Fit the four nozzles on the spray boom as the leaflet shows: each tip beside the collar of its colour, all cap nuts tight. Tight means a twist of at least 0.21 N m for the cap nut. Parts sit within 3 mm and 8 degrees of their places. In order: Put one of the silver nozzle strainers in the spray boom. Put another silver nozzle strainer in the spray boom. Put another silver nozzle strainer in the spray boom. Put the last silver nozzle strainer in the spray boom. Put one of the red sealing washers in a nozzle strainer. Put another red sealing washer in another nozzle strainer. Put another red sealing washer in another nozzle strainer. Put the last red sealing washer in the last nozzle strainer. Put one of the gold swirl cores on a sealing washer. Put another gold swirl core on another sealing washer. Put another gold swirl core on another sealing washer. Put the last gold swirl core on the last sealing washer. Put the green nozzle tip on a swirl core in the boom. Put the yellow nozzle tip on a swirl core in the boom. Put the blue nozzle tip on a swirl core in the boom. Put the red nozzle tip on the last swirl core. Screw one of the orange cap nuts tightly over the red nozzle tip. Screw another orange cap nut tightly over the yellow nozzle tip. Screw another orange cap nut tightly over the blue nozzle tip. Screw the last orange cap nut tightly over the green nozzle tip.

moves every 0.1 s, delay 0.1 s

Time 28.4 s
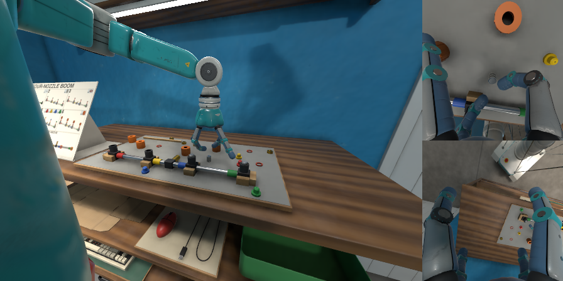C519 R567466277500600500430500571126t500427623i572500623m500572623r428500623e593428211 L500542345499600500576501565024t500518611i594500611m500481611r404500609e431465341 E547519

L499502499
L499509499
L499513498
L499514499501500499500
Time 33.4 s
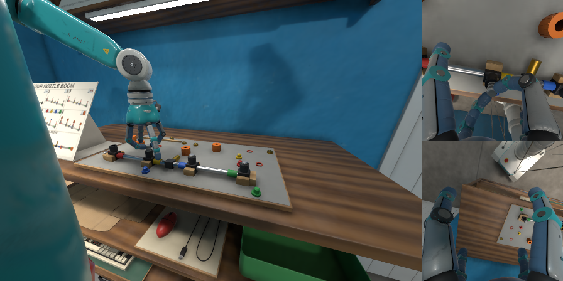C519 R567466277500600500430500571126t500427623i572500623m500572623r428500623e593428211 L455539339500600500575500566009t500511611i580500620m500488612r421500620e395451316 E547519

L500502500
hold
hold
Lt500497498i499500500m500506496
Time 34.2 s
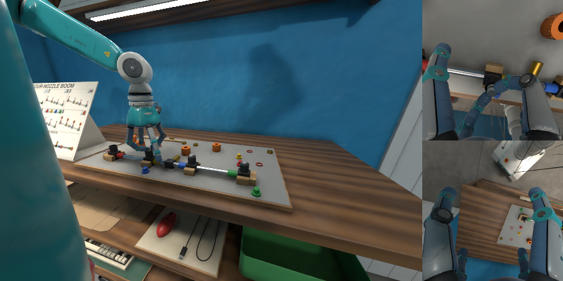C519 R567466277500600500430500571126t500427623i572500623m500572623r428500623e593428211 L455540340500600500575500566011t500512612i579500620m500488612r421500620e395451317 E547519

Lt500504500m500496500
Lt500506500i506500496m500494500r493500496
Li510500494r489500493
Li511500493m500497499r487500492
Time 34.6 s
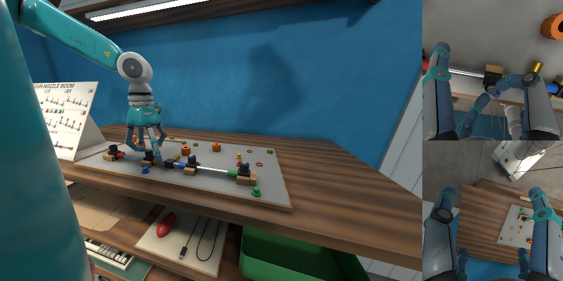C519 R567466277500600500430500571126t500427623i572500623m500572623r428500623e593428211 L455540340500600500575500566019t500516612i581500620m500484612r421500620e395451317 E547519

Li510500493r490500493
Lr492500494
L498494500500498500500i504500496r496500496
L495488501500496500500i504500497
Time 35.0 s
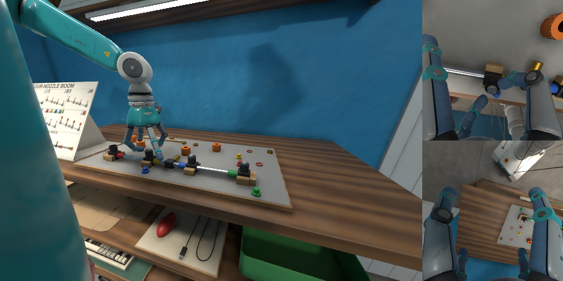C519 R567466277500600500430500571126t500427623i572500623m500572623r428500623e593428211 L455540340500600500575500566025t500519612i593500612m500481611r408500612e395451317 E547519

L485487503500493500500r497500497
L474490507500491500500r498500498
L462494511500490500500i503500497r498500498
L453497513500490500500e483491474
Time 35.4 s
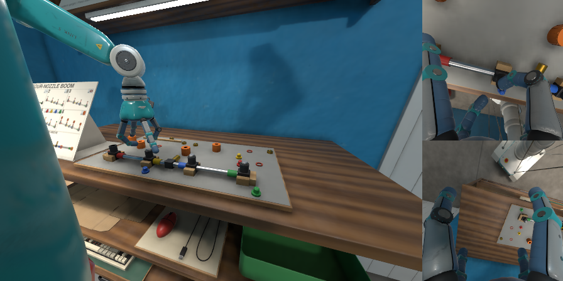C519 R567466277500600500430500571126t500427623i572500623m500572623r428500623e593428211 L449536341500600500569500572025t500519612i594500611m500481611r408500612e392449311 E547519

L448499514500490500500r496500496e484493474
L448499514501491500500i502500498
L449501514500490500500
L453503514500490500500i502500498
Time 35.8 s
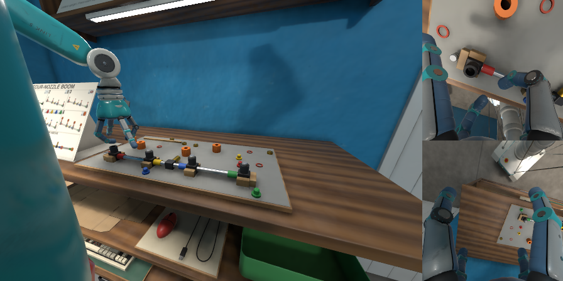C519 R567467277500600500430500571126t500427623i572500623m500572623r428500623e594428211 L428536347500600500558500582025t500519612i593500611m500481611r408500612e386446300 E547519

L462509511500491501500
L474515506500493501500
L487512503501496500500i502500498
L496505501
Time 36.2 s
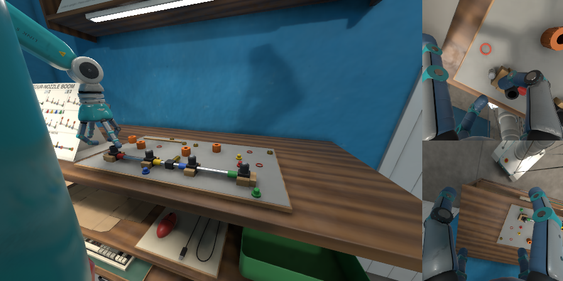C519 R567467277500600500430500571126t500427623i572500623m500572623r428500623e594428211 L412541352500600500546500589025t500519612i593500612m500481611r408500612e386445298 E547519

Li502500498
Li502500498
Li502500498
Li502500498
L500499499500499500500
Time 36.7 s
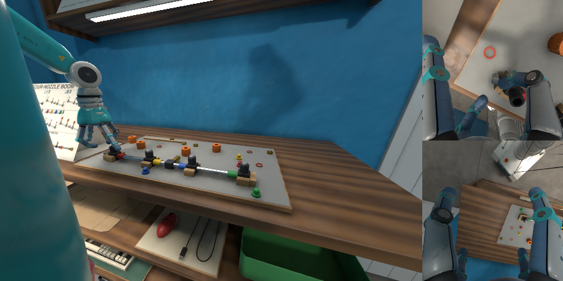C519 R567467277500600500430500571126t500427623i572500623m500572623r428500623e593428211 L411542352500600500545499589025t500519612i591500613m500481611r408500612e386445299 E547519

L502501499500497500500
L503504499500496500500i504500497
L502508500
L501511500
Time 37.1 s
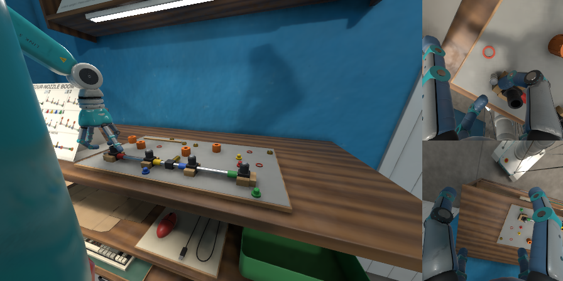C519 R567467277500600500430500571126t500427623i572500623m500572623r428500623e593428211 L412544352500600500542500591025t500519612i591500613m500481611r408500612e386445300 E547519

L500512500i503500497
L499511499i503500497
L499508499i503500497
L500505500i502500498
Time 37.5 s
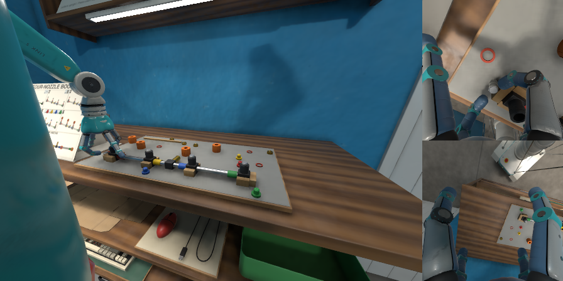C519 R567467277500600500430500571126t500427623i572500623m500572623r428500623e593428211 L412549352500600500541500591025t500519612i593500612m500481611r408500612e387446303 E547519

L500502500
hold
Li504500496
hold
Lt500495499m500505500
hold
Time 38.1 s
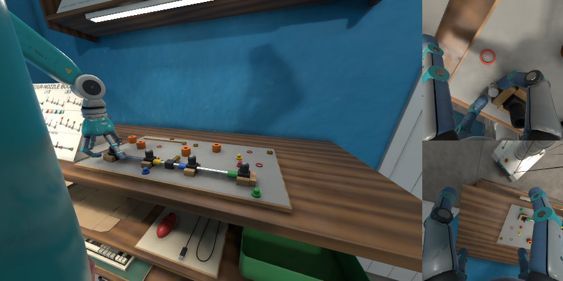C519 R567467277500600500430500571126t500427623i572500623m500572623r428500623e593428211 L412550352500600500541500591025t500519612i592500612m500481611r408500612e388447304 E547519

Lt500495499
Lt500496500m500505500
Lt500496500m500505500
Lm500505500
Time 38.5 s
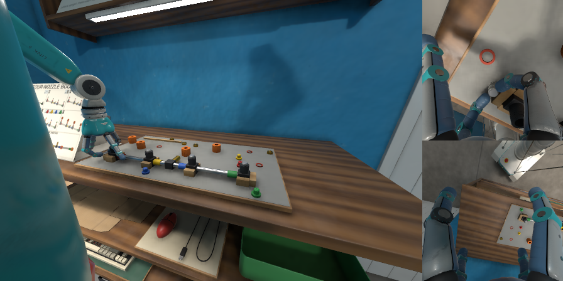C519 R567467277500600500430500571126t500427623i572500623m500572623r428500623e593428211 L412550352500600500541500591014t500514611i592500612m500486611r408500612e388447304 E547519

Lt500499500m500501500
Lt500499498i503500497m500503497r497500497
Lt500497498i501500500m500505496r499500500
Li498500502r502500502
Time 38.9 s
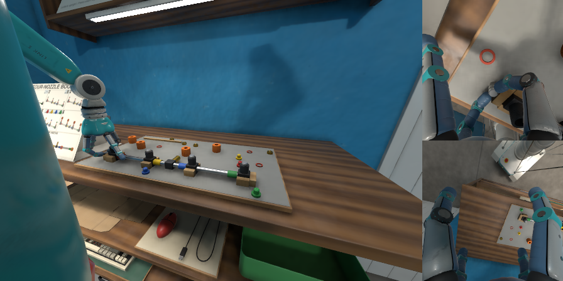C519 R567467277500600500430500571126t500427623i572500623m500572623r428500623e593428211 L412550352500600500541500591011t500512611i592500612m500488611r408500612e388447304 E547519

L500497500i497500502m500505497r503500502
L500490499i496500503r504500503
L500483499t500497498i496500503r504500503e494498489
L502476499500499500500i495500503r505500503
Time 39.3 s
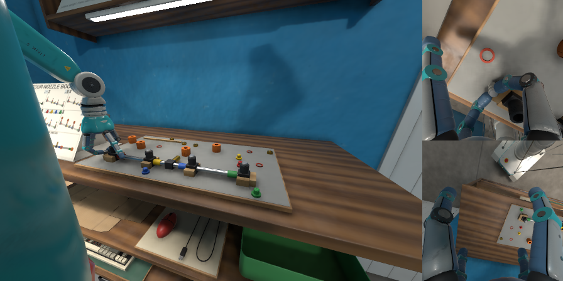C519 R567467277500600500430500571126t500427623i572500623m500572623r428500623e593428211 L412548352500600500541500591010t500512611i589500615m500489610r411500615e387446303 E547519

L506473498
L512475496
L517479495i496500502r504500502
L522485494i496500502r505500503
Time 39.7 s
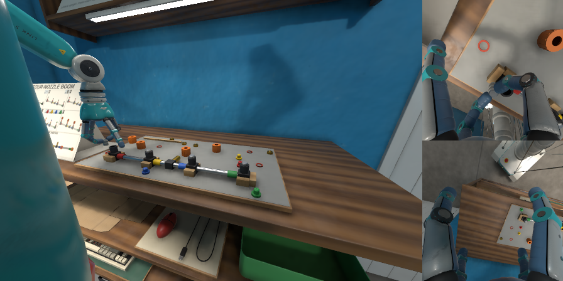C519 R567467277500600500430500571126t500427623i572500623m500572623r428500623e593428211 L416537351500600500541500591010t500512611i584500617m500489610r416500617e385444298 E547519

L521492494i495500502m500505498
L513496496
L504498499
hold
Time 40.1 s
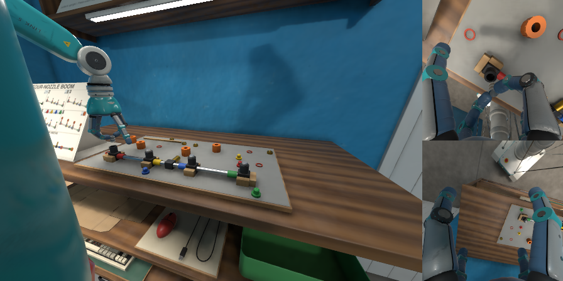C519 R567467277500600500430500571126t500427623i572500623m500572623r428500623e593428211 L423534349500600500541500591009t500512611i579500620m500489611r420500620e385444298 E547519

hold
hold
hold
L500500500
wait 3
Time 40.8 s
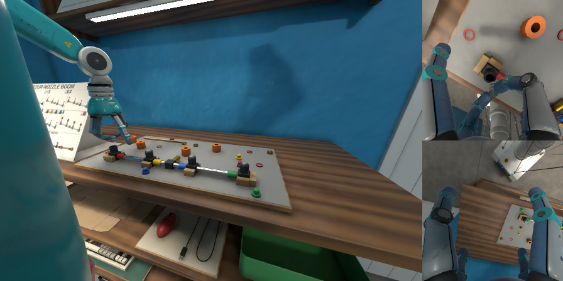C519 R567467277500600500430500571126t500427623i572500623m500572623r428500623e593428211 L423535349500600500541500591009t500512611i579500620m500489611r421500620e386444298 E547519

hold
L498501500
L496503500
L496503501
L497503501
L498504500
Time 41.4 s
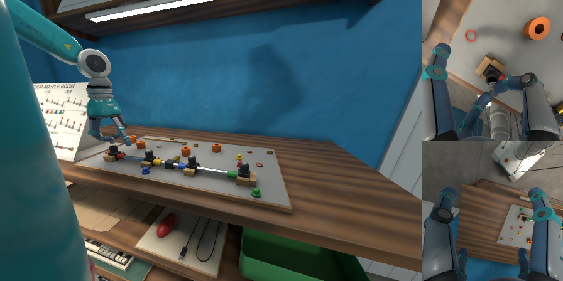C519 R567467277500600500430500571126t500427623i572500623m500572623r428500623e593428211 L422536349500600500541500591009t500512611i579500620m500489611r421500620e386444298 E547519

L499504499
L500504499
L500503500
L499502500
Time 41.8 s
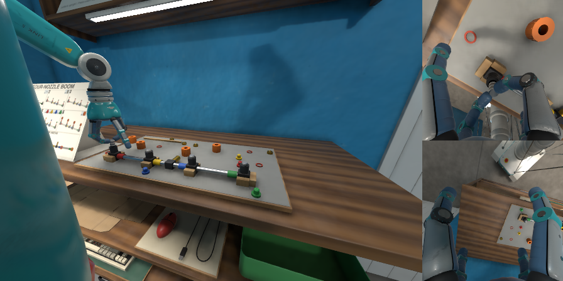C519 R567467277500600500430500571126t500427623i572500623m500572623r428500623e593428211 L422538349500600500541500591009t500512611i579500620m500489611r421500620e386444299 E547519

L499502499
L500503499
L500503500
L500502500
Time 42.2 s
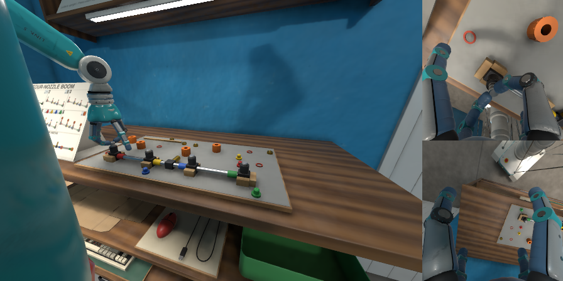C519 R567467277500600500430500571126t500427623i572500623m500572623r428500623e593428211 L421540349500600500541500591009t500512611i579500620m500489611r421500620e386445300 E547519

L500502499
hold
hold
hold
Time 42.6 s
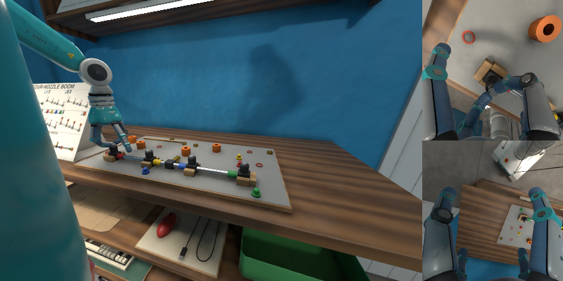C519 R567467277500600500430500571126t500427623i572500623m500572623r428500623e593428211 L422541349500600500541500591009t500512611i579500620m500489611r421500620e387445301 E547519

Lt500498499m500504498
L499499500t500499500m500501500
Lt500501500m500499500
Lt500503500m500497500
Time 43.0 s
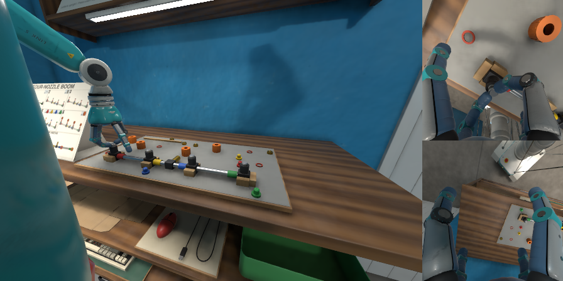C519 R567467277500600500430500571126t500427623i572500623m500572623r428500623e593428211 L421541349500600500541500591010t500512611i579500620m500489611r421500620e387445301 E547519

Lt500504499m500496499
Lt500506500i502500499m500494500r498500499
Lt500507500i510500495m500492500r491500494
Li512500493r489500493
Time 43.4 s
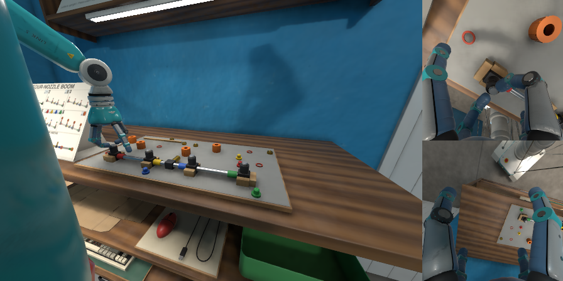C519 R567467277500600500430500571126t500427623i572500623m500572623r428500623e593428211 L421541349500600500541500591017t500516611i579500620m500485611r420500620e387445301 E547519

Lr489500493
Li509500493r491500493
Li507500495r494500495
Lr496500497
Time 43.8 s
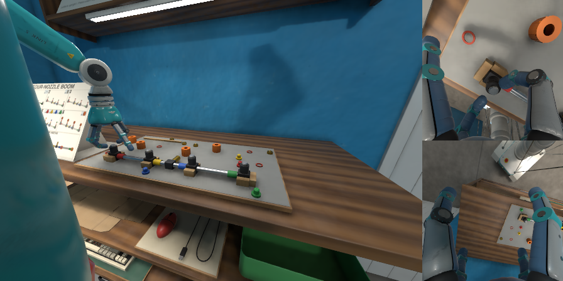C519 R567467277500600500430500571126t500427623i572500623m500572623r428500623e593428211 L421541349500600500541500591029t500521611i590500613m500479611r408500612e387445301 E547519

L500497500i503500498r498500498
L500490500r497500497
L497485502500503500500r498500498e496500493
L490488508500512500500r498500498e496503495
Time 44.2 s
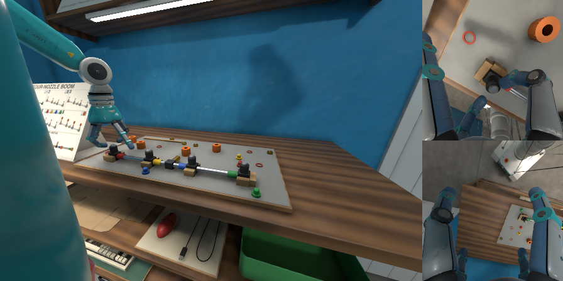C519 R567467277500600500430500571126t500427623i572500623m500572623r428500623e593428211 L421540350500600500541500591029t500521611i596500609m500479611r406500610e387445300 E547519

L483495513500522500500
L480500515499532500500
L481501516499538500500
L481504516500541500500
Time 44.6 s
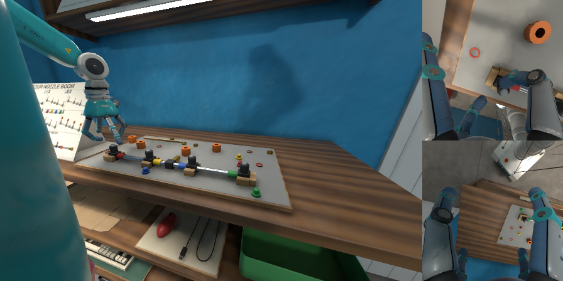C519 R567466277500600500430500571126t500427623i572500623m500572623r428500623e593428211 L415537354500600500566500575029t500521611i596500609m500479611r404500609e386446299 E547519

L482508514500539500500
L485513511500533500500
L489515508500524501500
L494509504501513501500
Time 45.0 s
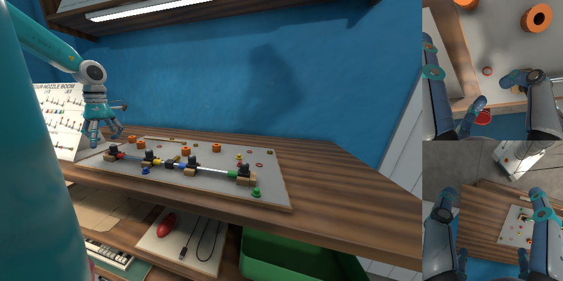C519 R567466277500600500430500571126t500427623i572500623m500572623r428500623e593428211 L408541360500600499596500529029t500521611i596500609m500479611r404500608e387448303 E547519

hold
hold
hold
L500507500
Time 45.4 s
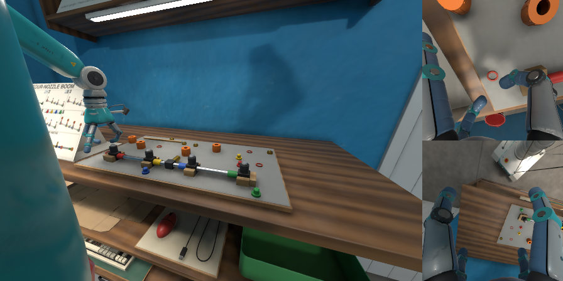C519 R567466277500600500430500571126t500427623i572500623m500572623r428500623e593428211 L407543361500600500598500518029t500521611i596500609m500479611r404500608e387448304 E547519

L500515500
L499517500
L499516500
L500513500
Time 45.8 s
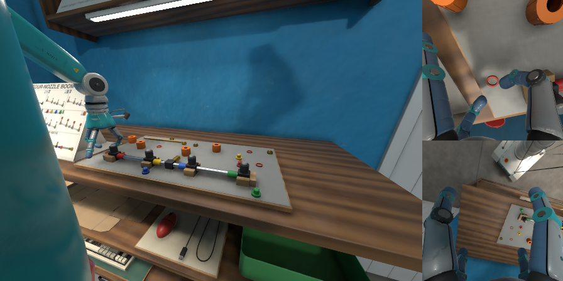C519 R567466277500600500430500571126t500427623i572500623m500572623r428500623e593428211 L407549362500600500598500518029t500521611i596500609m500479611r404500608e389449307 E547519

L500509500
hold
hold
hold
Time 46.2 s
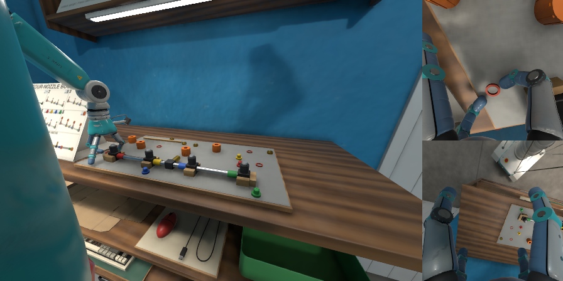C519 R567466277500600500430500571126t500427623i572500623m500572623r428500623e593428211 L407553362500600500598500518029t500521611i596500609m500479611r404500608e390451310 E547519

L500499499
Lt500496500m500504500
Lt500495500m500505500
Lm500505500
Lt500496500m500505500
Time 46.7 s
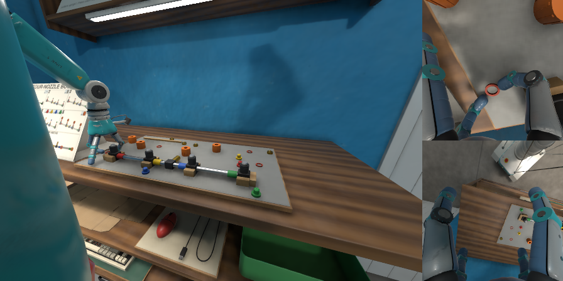C519 R567466277500600500430500571126t500427623i572500623m500572623r428500623e593428211 L407553362500600500598500518023t500518611i596500609m500482611r404500608e390451310 E547519

Lt500497500m500505500
Lt500497500m500505500
Lt500496500m500505500
L500500500t500499499m500503498r501500501
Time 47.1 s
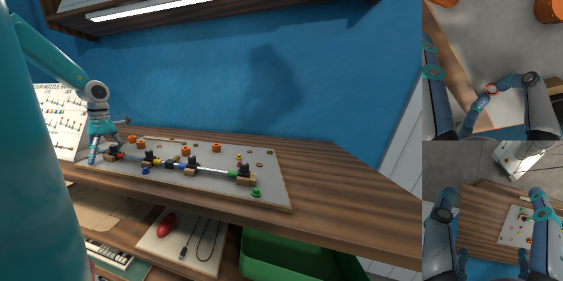C519 R567466277500600500430500571126t500427623i572500623m500572623r428500623e593428211 L407553362500600500598500518016t500515611i596500609m500486612r404500608e390451310 E547519

Lt500497497i497500502m500506495r503500503
Li495500504r505500504
L500499500t500496498i494500505m500507496r505500504
L500495499i496500503r505500504
L500490499r505500504
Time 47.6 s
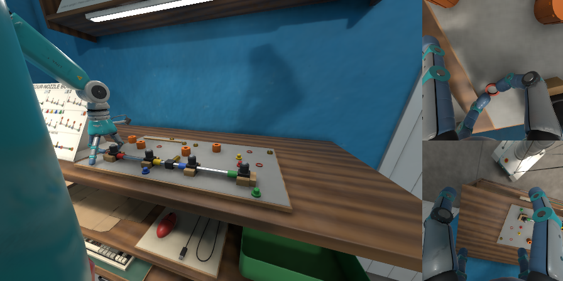C519 R567466277500600500430500571126t500427623i572500623m500572623r428500623e593428211 L407553362500600500598500518016t500515611i589500614m500486611r408500612e390451310 E547519

L500485499t500495497i499500501r505500504e493499491
L502481498r506500504
L505477495
L508475491
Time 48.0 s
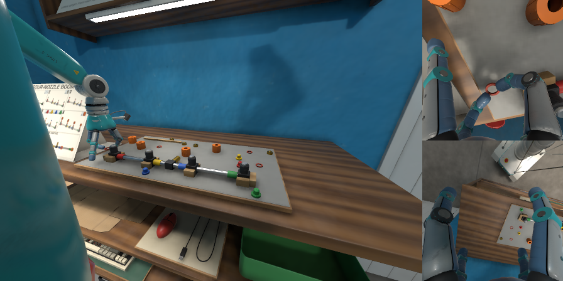C519 R567467277500600500430500571126t500427623i572500623m500572623r428500623e593428211 L407548361500600500598500518015t500515612i586500617m500486611r413500616e388450306 E547519

L513477487r504500502
L516481485499500499500
L518486483r504500502
L520490482
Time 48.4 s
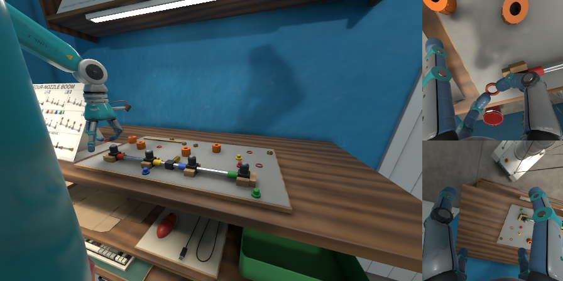C519 R567467277500600500430500571126t500427623i572500623m500572623r428500623e594428211 L412539356500600500598500518015t500515612i587500616m500486611r418500618e385447300 E547519

L521494481
L519496482
L511498489
L504499496
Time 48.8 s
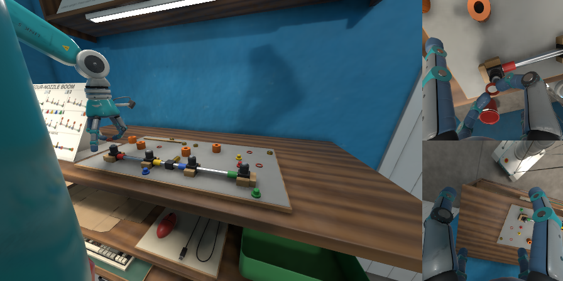C519 R567467277500600500430500571126t500427623i572500623m500572623r428500623e594428211 L421536349500600500598500518015t500515612i587500616m500486611r420500619e385446297 E547519

hold
hold
hold
L499501501
L498503502
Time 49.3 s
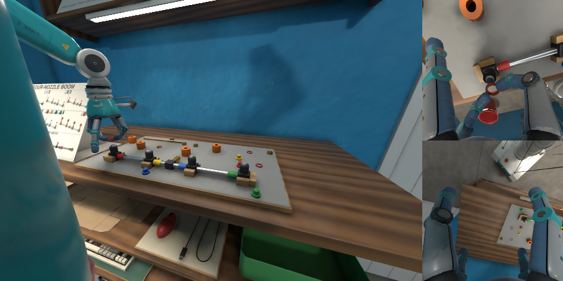C519 R567467277500600500430500571126t500427623i572500623m500572623r428500623e594428211 L422536348500600500598500518015t500515612i587500616m500486611r420500620e385446297 E547519

L498504502
L499504502
L499504501
L499504500
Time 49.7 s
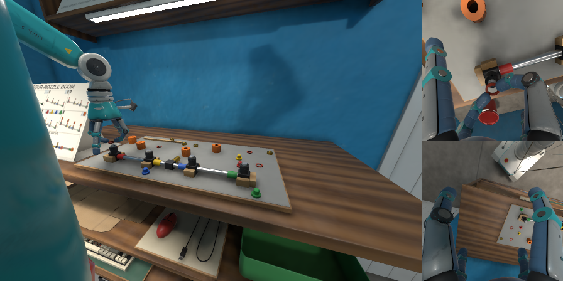C519 R567467277500600500430500571126t500427623i572500623m500572623r428500623e594428211 L422538349500600499598500518015t500515612i587500616m500486611r420500620e385446299 E547519

L499503500
L500503500e499504501
L500502500i499500500m500506497r501500501
L500502500
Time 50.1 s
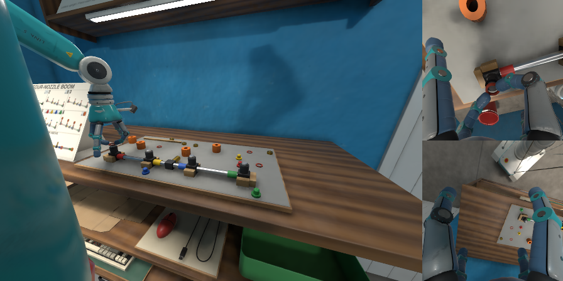C519 R567467277500600500430500571126t500427623i572500623m500572623r428500623e594428211 L422540349500600500598500518015t500515612i587500616m500486611r420500620e385447300 E547519

L500502499
L500502499i497500502
L499502499i495500503
L499502500
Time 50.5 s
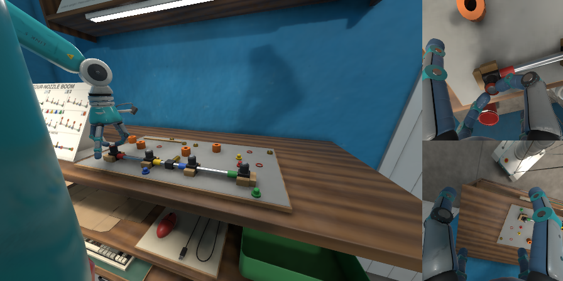C519 R567467277500600500430500571126t500427623i572500623m500572623r428500623e593428211 L422541349500600500598500518015t500515611i585500617m500486612r421500620e385447300 E547519

L500499500
hold
Li498500501
hold
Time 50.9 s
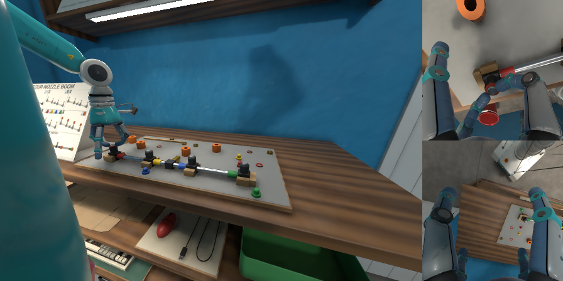C519 R567467277500600500430500571126t500427623i572500623m500572623r428500623e593428211 L422541349500600499598500518015t500515611i581500619m500486612r421500620e386447301 E547519

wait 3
Lt500498499m500503499
Lt500501500m500499500
Lt500502500m500498500
Lt500503500m500497500
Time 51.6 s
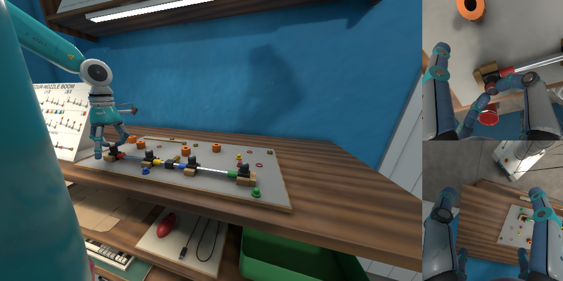C519 R567467277500600500430500571126t500427623i572500623m500572623r428500623e593428211 L422541349500600500598500518016t500515611i580500620m500486612r421500620e386447301 E547519

Lt500505500i502500499m500494500r498500499
Lt500505500i509500494m500493500r491500494
Lt500504500i511500493r489500493
Li511500493r487500491
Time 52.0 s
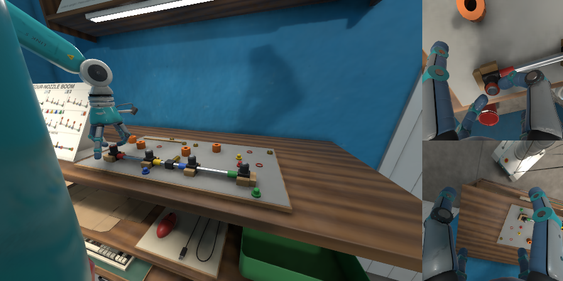C519 R567467277500600500430500571126t500427623i572500623m500572623r428500623e593428211 L422541349500600500598500518027t500520611i584500618m500480612r417500618e386447301 E547519

Li509500494r490500493
Li506500495m500500499r493500495
L499494500i504500497
L500487500
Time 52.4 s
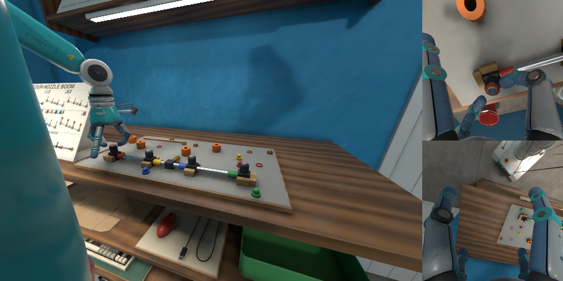C519 R567467277500600500430500571126t500427623i572500623m500572623r428500623e593428211 L422541349500600499598500518030t500522611i594500611m500478611r405500610e386447301 E547519

L507486506501497500500i503500497r498500498
L516491516501493500500i502500498
L524496526500488500500i501500499
L528498530500485500500
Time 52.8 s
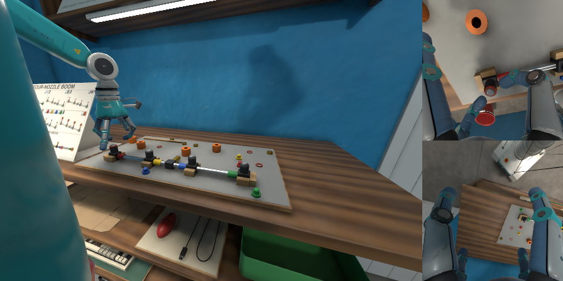C519 R567467277500600500430500571126t500427623i572500623m500572623r428500623e594428211 L426537354500600500597500525030t500522611i596500609m500478611r405500610e386447302 E547519

L529499530500483500500
L528499529500482500500
L528501529500482500500
L528505530501482500500
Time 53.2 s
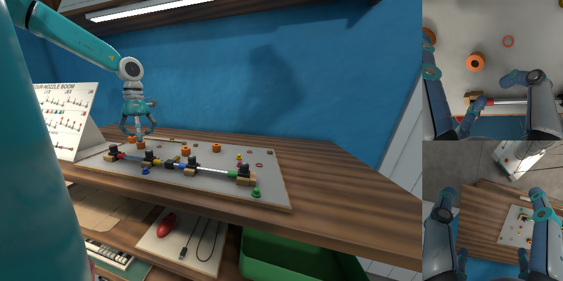C519 R567467277500600500430500571126t500427623i572500623m500572623r428500623e593428211 L438537367500600499587500549030t500522611i596500608m500478611r405500610e394452315 E547519

L523510525501484500500
L516515517501487500500
L508513509501492500500
L502506502
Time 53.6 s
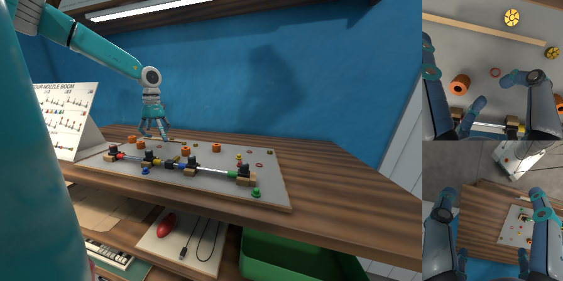C519 R567467277500600500430500571126t500427623i572500623m500572623r428500623e593428211 L447543377500600500574500567030t500522611i596500608m500478611r405500610e403457326 E547519

L500500500
hold
hold
hold
L501506499
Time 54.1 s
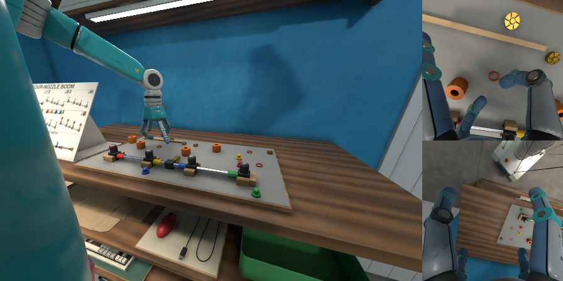C519 R567467277500600500430500571126t500427623i572500623m500572623r428500623e593428211 L447543377500600500574500568030t500522611i596500608m500478611r405500610e404458327 E547519

L502514499
L501518500
L500517500
L499513499
